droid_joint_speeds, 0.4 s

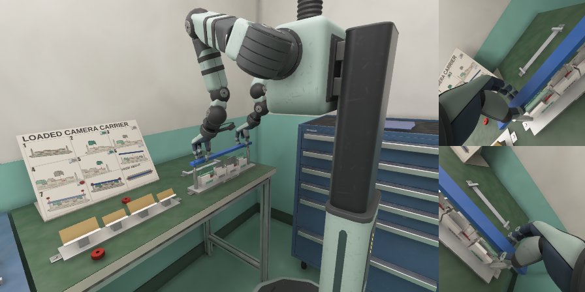R joints 105 26 42 133 53 52 7, 398 -151 127, 0 1 -100, 100 1 0, 20, tips 14 22 105, 20 54 105, 6 54 105, -8 36 47. L joints 120 -10 22 131 33 43 30, 398 113 125, -1 0 -100, -100 1 1, 20, tips 13 -21 104, 21 -54 106, 5 -54 105, -8 -36 47. Torso joints 816. Base. Camera -207 680 391, 65 -72 -25, -75 -67 -4

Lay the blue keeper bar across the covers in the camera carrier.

[-0.13, -0.01, -0.05, -0.10, -0.14, 0.09, -0.14, 0.94, 0.000, 0.000, 0.000, 0.000, 0.000, 0.000, 0.000, 0.000, 0.000, 0.000, 0.000, 0.000, -0.15, -0.02, -0.05, -0.10, -0.01, 0.06, -0.01, 0.94, 0.000, 0.000, 0.000, 0.000, 0.000, 0.000, 0.000, 0.000, 0.000, 0.000, 0.000, 0.000, 0.000, 0.000, 0.000, 0.000]
